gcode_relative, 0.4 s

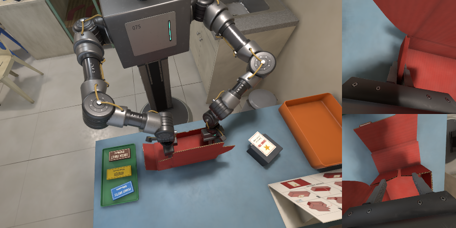R 523 -77 842, 1 0 -100, -99 14 -1, 69. L 567 156 791, 41 -5 -91, -12 -99 0, 10. Base. Camera 810 -105 1717, -48 10 -87, 31 95 -6

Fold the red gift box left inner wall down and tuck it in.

T1 G91 G1 X0.0 Y0.0 Z0.0 A0.0 B0.0 C0.0 S69.8
T2 G91 G1 X1.3 Y6.8 Z1.5 A-0.2 B0.0 C-0.3 S0.0
M100 (base) 0.0 0.0 -0.1
